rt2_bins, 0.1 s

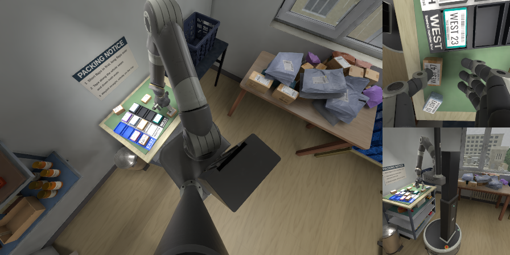R 502 -62 87, 0 0 -100, 97 24 0, 58, tips 0 -42 176, 30 40 178, 0 40 178, -30 40 178. Base. Camera -18 120 984, 27 -24 -93, -66 -75 0

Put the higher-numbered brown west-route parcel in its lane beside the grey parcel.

0 121 122 126 128 128 127 156 128 128 128 128 128 128 128 128 128 128 128 128 128 128 128
